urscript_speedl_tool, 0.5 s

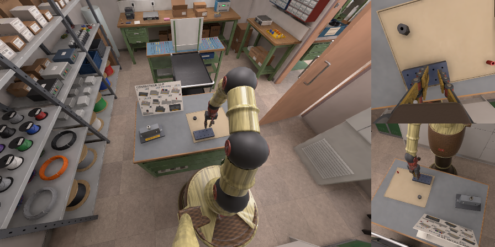R 196 926 564, -1 100 -1, 100 1 4, 26. Base. Camera 1028, 0 85 53, 100 0 0

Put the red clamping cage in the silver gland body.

speedl(in_tool([-0.005, 0.282, 0.036, 0.01, 0.00, -1.08]), a=5)
rq_move(205)
set_base([0.000, 0.000, 0.000])
